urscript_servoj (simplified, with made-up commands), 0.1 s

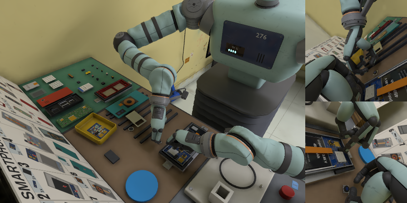R joints 62 53 -62 123 55 -79 79, 480 -77 20, 5 3 -100, 87 50 5, 3, tips 14 28 90, 15 50 92, 6 37 62. L joints 53 44 -49 108 84 -43 -3, 486 -8 42, 9 -40 -91, -31 86 -41, 0, tips 18 -36 68, 15 -37 103, 5 -37 62. Torso joints 162. Base. Camera 804 197 537, -56 -52 -64, -69 73 1
right: servoj([1.0809, 0.9190, -1.0884, 2.1503, 0.9670, -1.3724, 1.3761])
right: rq_move(245)
right: set_thumb([0.014, 0.028, 0.090])
right: set_index([0.015, 0.050, 0.092])
right: set_middle([0.006, 0.037, 0.062])
left: servoj([0.9219, 0.7639, -0.8526, 1.8867, 1.4583, -0.7481, -0.0459])
left: rq_move(255)
left: set_thumb([0.018, -0.036, 0.068])
left: set_index([0.015, -0.037, 0.103])
left: set_middle([0.005, -0.037, 0.062])
set_torso([0.162])
set_base([0.000, 0.000, 0.0000])

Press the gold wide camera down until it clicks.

right: servoj([1.0803, 0.9185, -1.0886, 2.1493, 0.9664, -1.3716, 1.3755])
right: set_thumb([0.014, 0.029, 0.090])
left: servoj([0.9334, 0.7680, -0.8497, 1.8948, 1.4620, -0.7576, -0.0276])
left: set_thumb([0.018, -0.037, 0.067])
left: set_middle([0.005, -0.037, 0.063])
set_base([0.000, 0.000, 0.0002])
